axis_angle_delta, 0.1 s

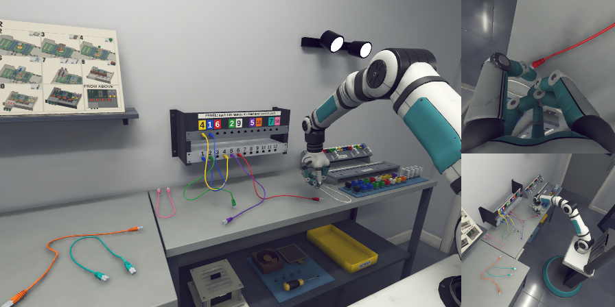R 663 -242 922, -7 -12 -99, 86 -50 0, 22, tips 0 -18 134, -11 3 119, 11 15 133, -11 16 133, 22 8 96. Base. Camera -11 447 1308, 87 -40 -27, -41 -91 2

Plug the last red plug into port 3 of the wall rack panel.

position: 0.0 0.0 -0.4; gripper: 2.2; thumb: 0.0 -0.1 0.0; index: -0.7 0.3 -1.2; middle: 0.0 0.0 0.0; little: -0.2 -0.1 -0.2
base: 0.0 0.0 0.0
